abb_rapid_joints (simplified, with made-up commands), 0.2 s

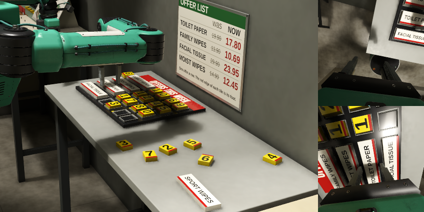R joints 85 16 -92 86 86 -86 -4, 602 6 48, -1 0 -100, -96 26 1, 54. L joints 92 53 -84 120 -85 95 53, 489 222 152, -1 -1 -100, -27 -96 1, 80. Torso joints 604. Base. Camera -606 -1459 695, 66 66 -37, 71 -70 2
T_ROB_R: MoveAbsJ [85.2,15.7,-91.7,86.5,85.9,-86.5,-3.7], v10, fine, tool0;
T_ROB_R: g_MoveTo 53.9;
T_ROB_L: MoveAbsJ [91.7,52.6,-84.1,120.3,-85.3,95.5,52.5], v10, fine, tool0;
T_ROB_L: g_MoveTo 79.8;
Set_torso [604.2];
Set_base [0.0,0.0,0.0];

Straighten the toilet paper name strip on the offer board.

T_ROB_R: MoveAbsJ [84.4,15.7,-92.1,86.3,85.0,-85.7,-3.8], v60, fine, tool0;
